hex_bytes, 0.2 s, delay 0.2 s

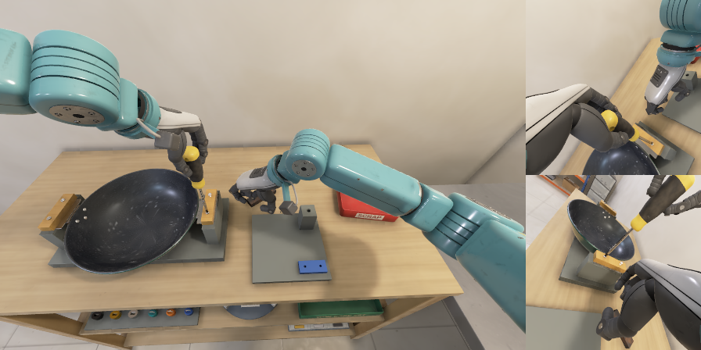R -23 434 313, 0 100 0, -90 0 44, 23, tips 16 21 106, 17 73 108, 6 44 74. L -137 283 308, -1 100 0, -30 0 -95, 22, tips 16 -26 124, 23 -64 126, 6 -63 125. Base. Head -3 46. Camera 576, 0 72 70, 100 0 0

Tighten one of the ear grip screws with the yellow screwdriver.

800800800800800800C2C80080080080080080080080080080680180081880DBCCEB8800800800800800800800800800800800800800800
